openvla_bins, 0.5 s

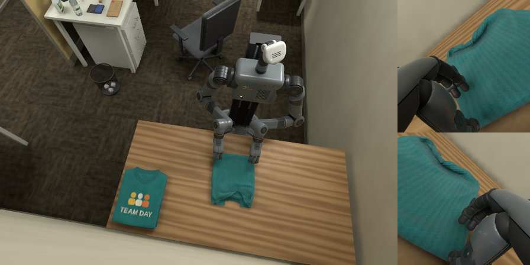R 137 143 1578, -1 53 85, -11 84 -53, 45, tips 17 16 123, 26 78 124, 6 78 125, -15 78 121. L 346 163 1563, -2 53 85, 14 -84 53, 46, tips 17 -16 123, 26 -78 125, 6 -78 124, -15 -78 121. Base. Camera 1557, 0 -41 -91

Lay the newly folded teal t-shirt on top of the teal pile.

128 136 150 122 127 129 122 128 128 128 128 128 128 128 128 128 128 128 128 128 136 149 121 128 128 122 128 128 128 128 128 128 128 128 128 128 128 128 128 128 128
